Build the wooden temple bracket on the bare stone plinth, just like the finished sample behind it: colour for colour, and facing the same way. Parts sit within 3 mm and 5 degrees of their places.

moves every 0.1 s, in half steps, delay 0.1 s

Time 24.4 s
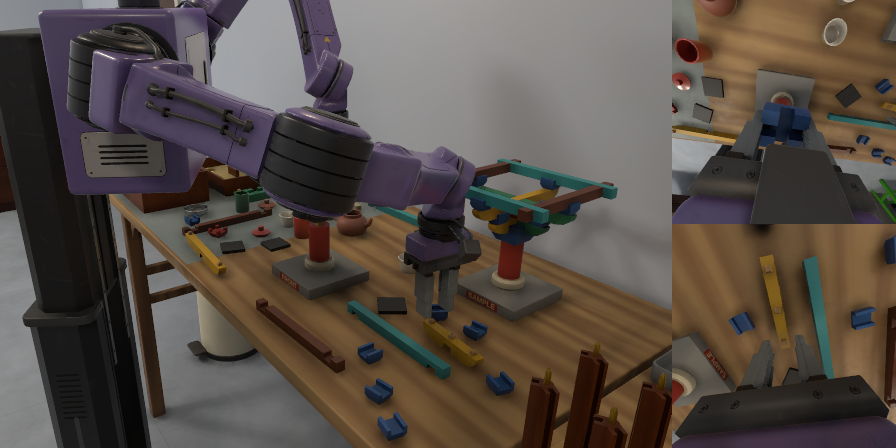C521 R539616448500600500412500453033e494536381 L495587505501600501555500417055e471467552

L481530487
L495518495498500502500
hold
L500500500
hold
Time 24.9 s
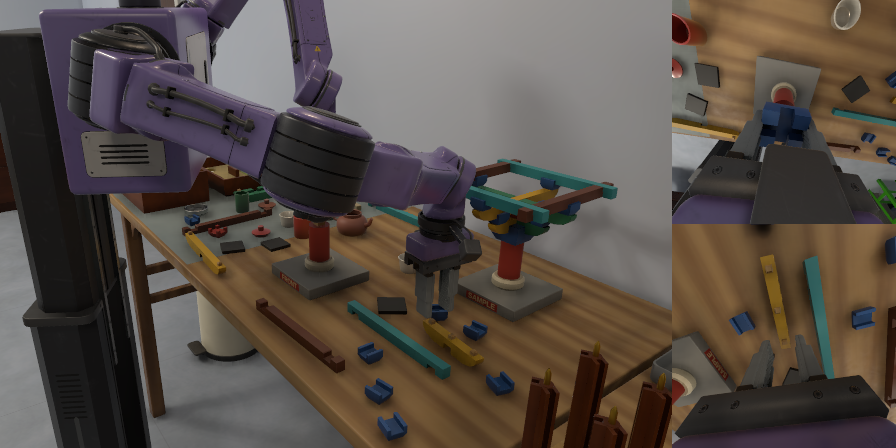C521 R539616448500600500412500453033e494536381 L492591502500600500557500418055e472467545

L500500500
L500504500500498500500
L500506502
L500510502
L500512502
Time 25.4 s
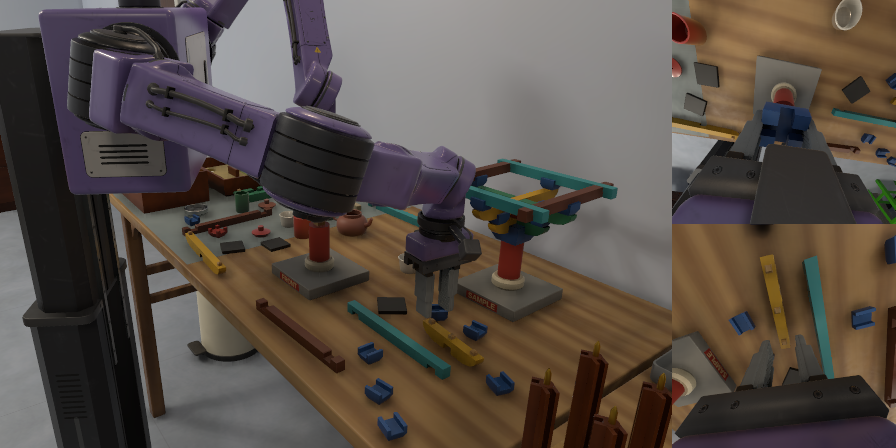C521 R539616448500600500412500453033e494536381 L492592502500600500558500418055e472467545

L500514500
L500514500
L500514500
L498514500
L498510500
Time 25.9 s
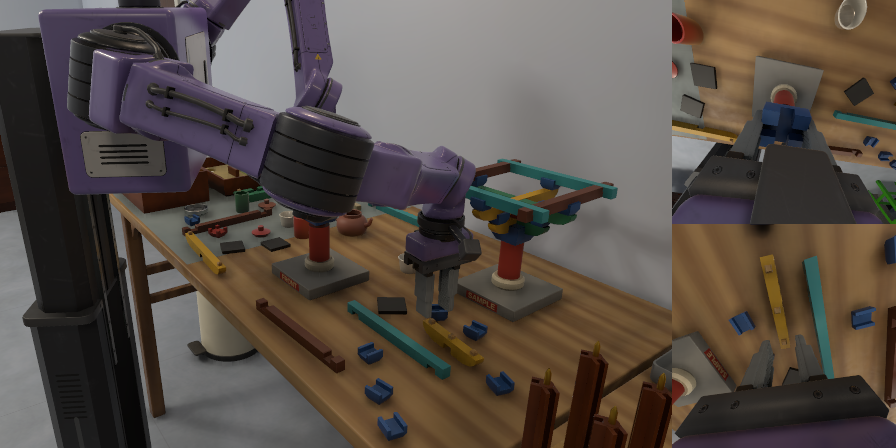C521 R539616448500600500412500453033e494536381 L492595502500600500558500418055e474468542

L498506500
hold
hold
hold
R500520502 L500500500500500500512
R500540502
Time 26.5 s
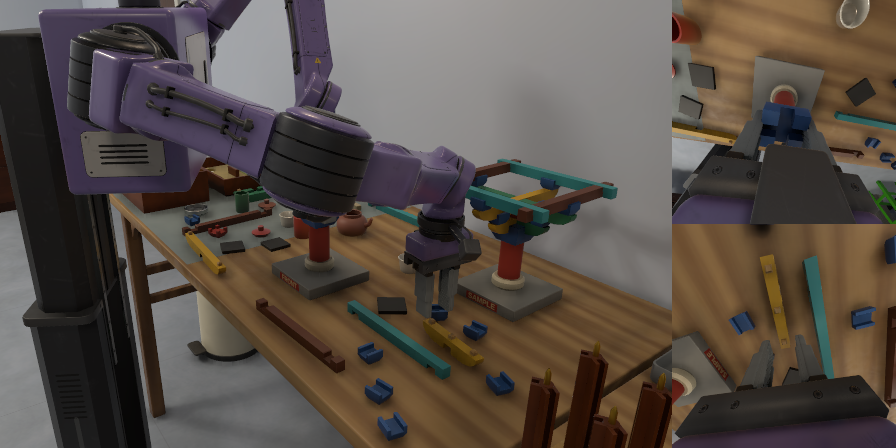C521 R539616448500600500412500453033e494536381 L492596502500600500558500418055e474469541

R498558502
R500554500 L500496500
R500538500 L500472500
R500516500500500500475 L501446504500500500497
R498504500 L510434528500502500500e468478574
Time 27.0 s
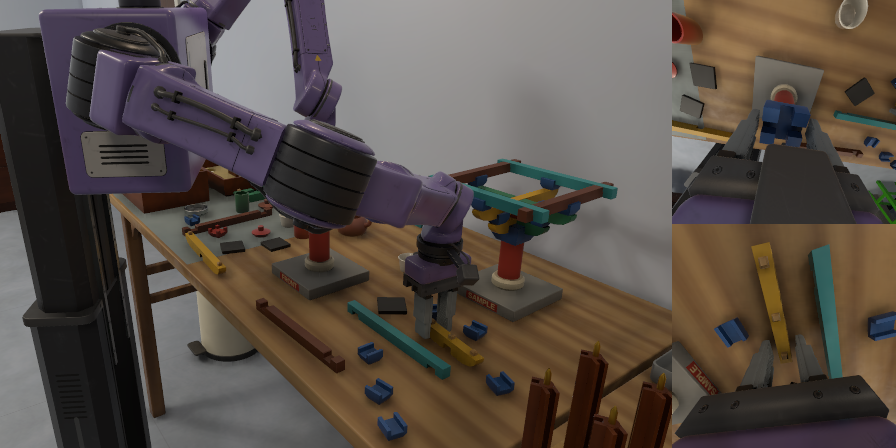C521 R539626448500600500412500453015e495540384 L492592502500600500558500418064e472467544

L523444557500504500496e470488593
R500500500 L537472588500506500500e481504600
L548498609500506500497e487516595
L553516620502508500500e492526592
R500494500 L552520622502508500496
